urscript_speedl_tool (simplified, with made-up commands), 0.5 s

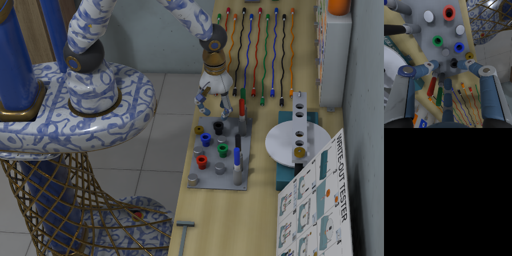R -12 1169 1319, 1 100 -1, -52 1 85, 43, tips 0 -30 147, 26 15 146, -26 15 146. Base. Camera 1302, -5 68 73, 100 7 0

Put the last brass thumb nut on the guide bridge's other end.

speedl(in_tool([0.043, 0.136, 0.121, 0.00, 0.00, -0.63]), a=5)
rq_move(177)
set_thumb([0.000, 0.000, 0.000])
set_index([0.000, 0.000, 0.000])
set_middle([0.000, 0.000, 0.000])
set_base([0.000, 0.000, 0.000])
